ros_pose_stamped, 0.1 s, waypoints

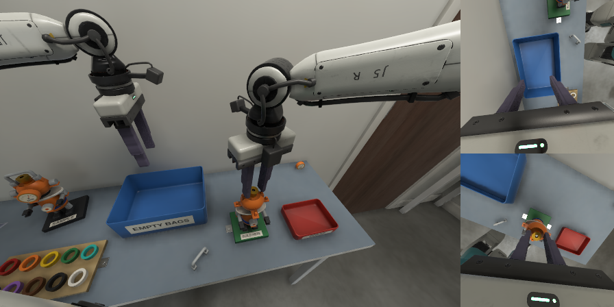R 406 15 202, 0 0 -100, 62 -78 0, 36. L 419 319 257, 0 0 -100, -91 -41 0, 67. Base. Head 13 40. Camera 153 19 529, 75 17 -64, 23 -97 0
right_pose: {position: {x: 0.4065, y: 0.0149, z: 0.2019}, orientation: {x: -0.944, y: -0.330, z: 0.001, w: 0.001}}
right_gripper: {position: 0.0357}
left_pose: {position: {x: 0.4186, y: 0.3195, z: 0.2570}, orientation: {x: -0.839, y: 0.545, z: 0.000, w: 0.000}}
left_gripper: {position: 0.0674}
base: {forward: 0.0000, left: 0.0000, turn_left: 0.000}
head: {pan: 0.230, tilt: 0.699}

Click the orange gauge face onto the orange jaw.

right_pose: {position: {x: 0.4633, y: -0.0201, z: 0.2229}, orientation: {x: -0.951, y: -0.307, z: -0.036, w: 0.011}}
left_pose: {position: {x: 0.4186, y: 0.3196, z: 0.2569}, orientation: {x: -0.836, y: 0.548, z: -0.004, w: 0.003}}
head: {pan: 0.234, tilt: 0.699}
